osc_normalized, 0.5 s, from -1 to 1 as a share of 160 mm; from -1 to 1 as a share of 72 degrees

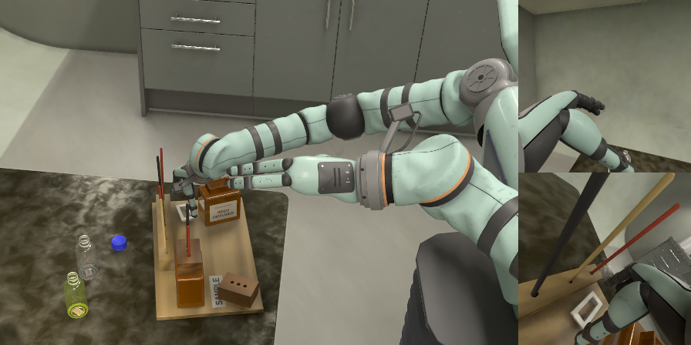R 644 -324 802, 2 1 -100, 55 -83 0, 52, tips 13 -5 105, 13 83 106, 5 36 63. L 459 245 1310, 62 -57 -54, -77 -54 -33, 81, tips 13 10 103, 18 -89 104, 3 -89 105. Camera 451 961 1843, 2 -80 -60, -100 -5 3

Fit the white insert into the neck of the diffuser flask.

[0.000, -0.002, -0.155, 0.000, 0.000, 0.000, -0.03, 0.001, 0.034, 0.001, 0.000, -0.013, 0.000, 0.000, 0.000, 0.000, 0.000, 0.000, 0.000, 0.000, 0.000, 0.000, -1.00, 0.000, 0.000, 0.000, 0.000, 0.000, 0.000, 0.000, 0.000, 0.000]
